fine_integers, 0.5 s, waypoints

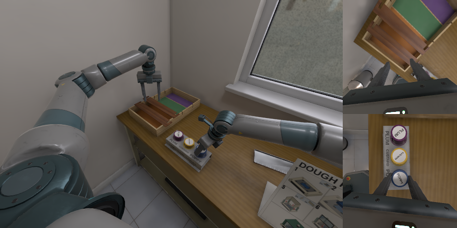R 551 157 75, 8 26 -96, 95 -31 0, 56. L 617 533 218, 0 0 -100, 63 -77 0, 72. Base. Camera 126 52 655, 63 44 -64, 57 -82 0
55130,15695,7540,-23976,-17351,-3331,5586,61676,53299,21826,29550,10581,16,7230,0,0,0

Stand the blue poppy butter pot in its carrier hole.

55166,15712,6873,-23974,-17345,-3354,4895,61697,53294,21823,29547,10581,20,7230,-11,1,2
